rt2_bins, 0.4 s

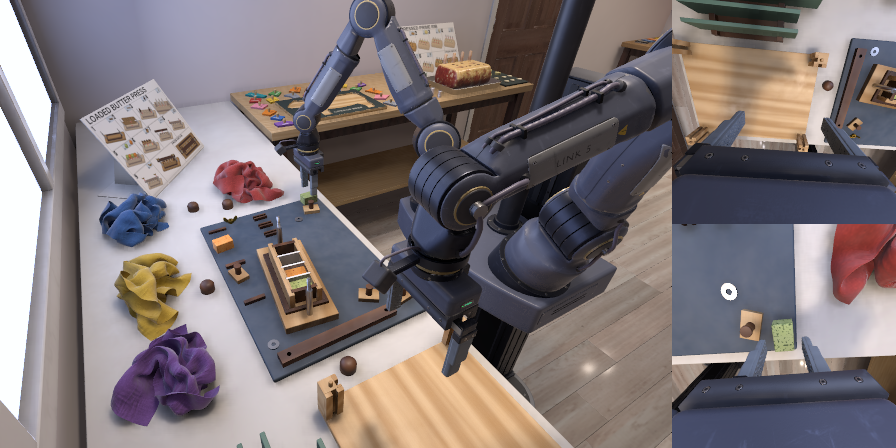R 293 -478 864, 0 1 -100, 3 -100 -1, 50. L 471 250 1064, 0 0 -100, 0 -100 0, 110. Base. Camera 743 493 1486, -40 -71 -58, -88 48 2

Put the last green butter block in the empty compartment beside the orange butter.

0 128 128 126 127 129 127 140 128 128 128 128 128 128 0 128 128 128
